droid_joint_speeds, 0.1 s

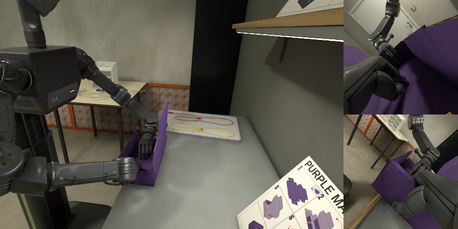R joints 52 50 -80 91 117 -52 -82, 433 -137 844, -3 20 -98, -13 97 21, 12, tips 13 28 103, 19 52 105, 4 52 104, -10 51 101, -23 55 91. L joints 31 33 -55 83 111 -53 -84, 439 23 832, -1 -48 -88, 5 88 -48, 0, tips 10 -39 100, 20 -40 105, 3 -43 104, -10 -42 102, -23 -44 92. Torso joints 773. Base. Camera 655 -718 1392, -10 91 -40, 99 12 3

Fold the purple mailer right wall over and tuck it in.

[0.21, 0.18, 0.05, 0.35, -0.04, -0.10, 0.34, 0.85, 0.000, 0.000, 0.000, 0.000, 0.000, 0.000, 0.000, 0.000, 0.000, 0.000, 0.000, 0.000, 0.000, 0.000, 0.000, 0.00, 0.00, 0.00, 0.00, 0.00, 0.00, 0.00, 1.00, 0.000, 0.000, 0.000, 0.000, 0.000, 0.000, 0.000, 0.000, 0.000, 0.000, 0.000, 0.000, 0.000, 0.000, 0.000, 0.001, 0.000, 0.000, 0.00]
